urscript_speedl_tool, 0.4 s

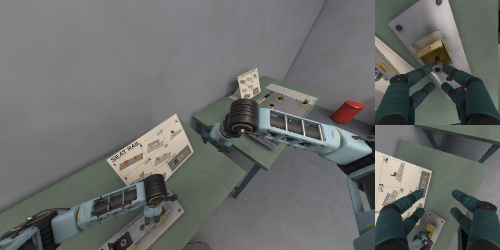R 110 395 323, -11 91 39, 87 28 -41, 50, tips 18 -33 131, 19 33 131, -19 33 131, -19 -33 131. L -153 635 137, -23 97 -8, 23 -2 -97, 17, tips 19 16 131, 19 -17 131, -19 -13 131, -19 15 131. Base. Camera 1595, 0 68 73, 100 0 0

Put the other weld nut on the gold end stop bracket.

speedl(in_tool([0.000, 0.000, 0.000, 0.00, 0.00, 0.00]), a=5) # right
rq_move(142) # right
set_thumb([0.000, 0.000, 0.000]) # right
set_index([0.000, 0.000, 0.000]) # right
set_middle([0.000, 0.000, 0.000]) # right
set_ring([0.000, 0.000, 0.000]) # right
speedl(in_tool([0.011, -0.001, 0.039, 0.00, 0.00, 0.00]), a=5) # left
rq_move(223) # left
set_thumb([0.000, 0.000, 0.000]) # left
set_index([0.000, -0.003, 0.002]) # left
set_middle([0.000, 0.000, 0.000]) # left
set_ring([0.000, 0.000, 0.000]) # left
set_base([0.000, 0.000, 0.000])
